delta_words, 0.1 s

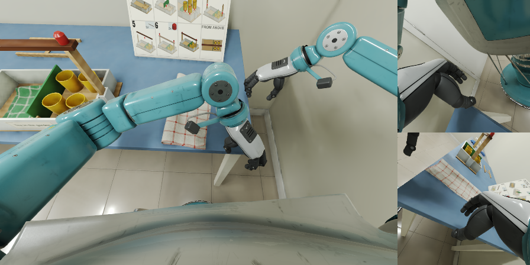R 206 406 363, 0 100 0, -96 0 27, 51, tips 15 14 125, 21 79 126, 4 79 125. L 111 413 144, -1 100 0, -79 0 61, 50, tips 15 -14 124, 21 -79 126, 4 -79 125. Base. Camera 488, 0 88 47, 100 0 0

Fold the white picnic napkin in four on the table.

R right 0 close 1t500500500i500500500m500500500 L left 2 away 2 ccw 2 close 1t500500501i500500500m500499500 B500500500
